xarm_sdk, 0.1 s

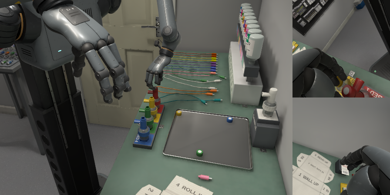R 516 -254 507, 0 0 -100, 100 0 0, 96, tips 17 -13 122, 29 106 123, 6 107 125, -18 107 121. L 240 299 149, 2 -2 -100, 8 100 -1, 32, tips 17 -23 124, 26 -71 124, 6 -71 125, -13 -40 66. Base. Camera 851 -529 729, -53 66 -53, 79 61 -4
right.set_servo_cartesian([516.0, -253.6, 506.5, -180.0, 0.0, 89.9])
right.set_gripper_position(850)
right.move_thumb(16.8, -12.7, 121.9)
right.move_index(29.1, 105.9, 123.5)
right.move_middle(5.6, 107.0, 124.6)
right.move_ring(-18.0, 106.8, 121.1)
left.set_servo_cartesian([239.5, 299.4, 148.9, -179.2, 1.2, 175.6])
left.set_gripper_position(281)
left.move_thumb(17.2, -22.6, 123.6)
left.move_index(25.7, -70.7, 124.3)
left.move_middle(5.6, -70.8, 124.6)
left.move_ring(-13.1, -40.2, 66.4)
base.move(0.0, 0.0, 0.0)

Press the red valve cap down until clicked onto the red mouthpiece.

right.set_servo_cartesian([516.0, -253.4, 506.6, -180.0, 0.0, 89.9])
left.set_servo_cartesian([241.9, 299.0, 152.2, -179.9, 0.4, 175.4])
left.set_gripper_position(279)
left.move_thumb(17.3, -22.2, 123.6)
left.move_index(25.5, -70.8, 124.3)
left.move_middle(5.6, -70.3, 124.6)
left.move_ring(-13.3, -40.2, 66.5)
base.move(0.0, 0.1, 0.0)
